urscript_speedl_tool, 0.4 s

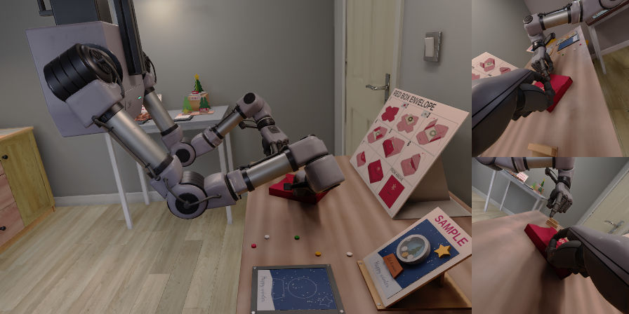R 149 445 837, -8 94 33, 4 -33 94, 0, tips 33 78 95, 26 109 121, 5 40 64, -11 38 59, -27 37 54. L 92 399 1033, 2 98 -22, -37 21 91, 0, tips 33 -78 94, 26 -110 121, 5 -40 64, -11 -38 59, -27 -36 54. Base. Camera 456, -3 33 94, 99 10 0

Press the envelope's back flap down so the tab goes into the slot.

speedl(in_tool([0.000, 0.000, 0.001, 0.00, 0.00, 0.00]), a=5) # right
rq_move(255) # right
set_thumb([0.000, 0.000, 0.000]) # right
set_index([0.000, 0.001, 0.003]) # right
set_middle([0.000, 0.000, 0.000]) # right
set_ring([0.000, 0.000, 0.000]) # right
set_little([0.000, 0.000, 0.000]) # right
speedl(in_tool([-0.026, 0.001, 0.066, 0.00, 0.00, 0.00]), a=5) # left
rq_move(255) # left
set_thumb([0.000, 0.000, 0.000]) # left
set_index([0.000, 0.000, 0.000]) # left
set_middle([0.000, 0.000, 0.000]) # left
set_ring([0.000, 0.000, 0.000]) # left
set_little([0.000, 0.000, 0.000]) # left
set_base([0.000, 0.000, 0.000])
